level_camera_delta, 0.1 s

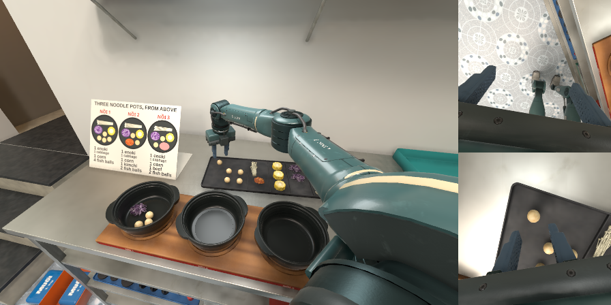R -38 453 640, -4 99 10, 92 0 39, 41. L -499 285 128, 0 100 0, 79 0 62, 110. Base. Head -38 35. Camera 527, 0 57 82, 100 0 0

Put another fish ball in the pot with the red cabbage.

R500499499500500500500 L500500500 B500500500
